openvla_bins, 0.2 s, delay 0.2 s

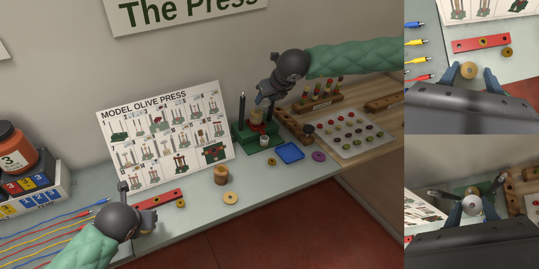R 222 -126 878, -14 32 94, 92 -30 24, 45. L -173 247 729, 6 28 96, 100 -3 -5, 58. Base. Camera 725, -6 -72 -69

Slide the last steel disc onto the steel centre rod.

124 124 138 128 128 128 92 127 128 130 128 128 128 134 128 128 128
